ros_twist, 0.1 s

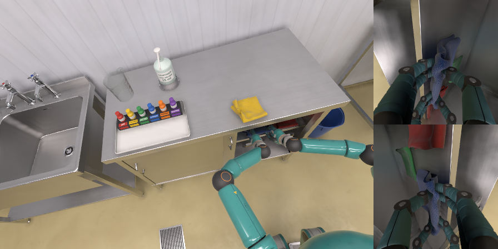R 740 -54 589, 75 11 -66, -66 0 -75, 1, tips 0 -12 146, 12 4 146, -12 9 148. L 740 52 589, 74 -10 -66, 67 1 74, 6, tips 0 17 145, 12 -7 147, -12 -5 147. Base. Camera 260 365 1665, 53 6 -85, -17 -97 -18

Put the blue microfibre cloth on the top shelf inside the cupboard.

right_twist: {linear: {x: -0.039, y: 0.001, z: 0.020}, angular: {x: 0.02, y: 0.04, z: 0.01}}
right_gripper: {position: 0.000}
right_thumb: {thumb_x: 0.000, thumb_y: -0.057, thumb_z: 0.024}
right_index: {index_x: 0.000, index_y: 0.056, index_z: 0.023}
right_middle: {middle_x: 0.000, middle_y: 0.054, middle_z: 0.018}
left_twist: {linear: {x: -0.034, y: 0.001, z: 0.021}, angular: {x: 0.00, y: 0.00, z: 0.00}}
left_gripper: {position: 0.000}
left_thumb: {thumb_x: 0.000, thumb_y: 0.042, thumb_z: 0.025}
left_index: {index_x: 0.000, index_y: -0.053, index_z: 0.025}
left_middle: {middle_x: 0.000, middle_y: -0.054, middle_z: 0.023}
cmd_vel: {linear: {x: 0.000, y: 0.000}, angular: {z: 0.00}}
